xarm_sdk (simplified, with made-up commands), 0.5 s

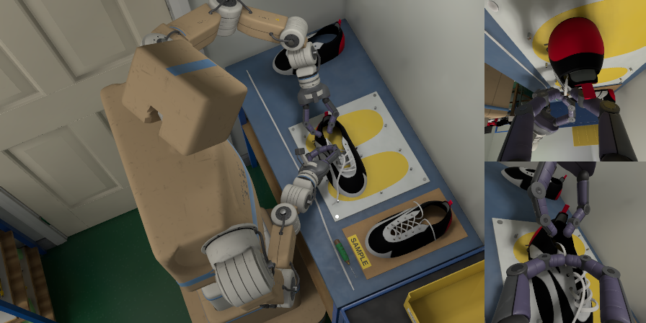R 385 101 85, 69 61 -39, 70 -45 55, 0, tips 0 -7 130, 0 6 130. L 390 146 99, -3 -68 -73, 99 -12 7, 15, tips 0 16 146, 0 -16 146. Base. Camera 51 -580 1660, 5 43 -90, 92 -37 -12
right.set_servo_cartesian([384.9, 100.5, 84.6, 125.3, -47.9, 103.6])
right.set_gripper_position(0)
right.move_thumb(0.0, -7.3, 129.9)
right.move_index(0.0, 5.8, 130.3)
left.set_servo_cartesian([390.0, 145.7, 98.7, 174.9, 42.5, 79.6])
left.set_gripper_position(103)
left.move_thumb(0.0, 16.3, 145.7)
left.move_index(0.0, -15.5, 146.3)
base.move(0.0, 0.0, 0.0)

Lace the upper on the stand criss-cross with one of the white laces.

right.set_servo_cartesian([384.8, 100.6, 84.6, 125.3, -48.0, 103.6])
right.move_thumb(0.0, -3.3, 127.4)
right.move_index(0.0, -0.2, 127.0)
left.set_servo_cartesian([391.1, 131.0, 83.9, 175.0, 42.6, 79.2])
left.set_gripper_position(107)
left.move_index(0.0, -16.1, 145.9)
base.move(0.1, 0.0, 0.0)
